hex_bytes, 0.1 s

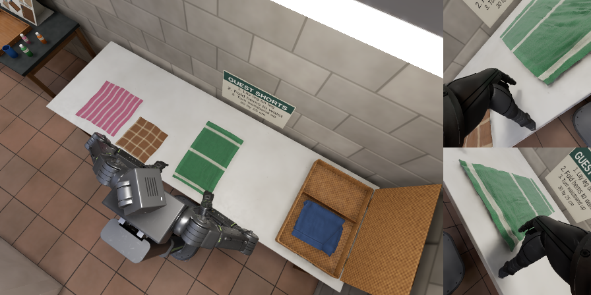R -54 1530 215, 0 100 -5, 13 5 99, 58, tips 13 -9 104, 13 87 104, 5 36 63, -8 34 56, -18 33 50. L -334 1524 393, -4 100 -7, -53 -8 -84, 57, tips 13 8 104, 13 -86 105, 5 -36 62, -9 -34 55, -18 -32 50. Base. Camera 1583, 3 94 34, 100 -3 0

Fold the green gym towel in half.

7E485177280180585554A80080080080080080080080080080080080080080080081D7B078181A7FF801516800800800800800800800800800800800800800800800800800800
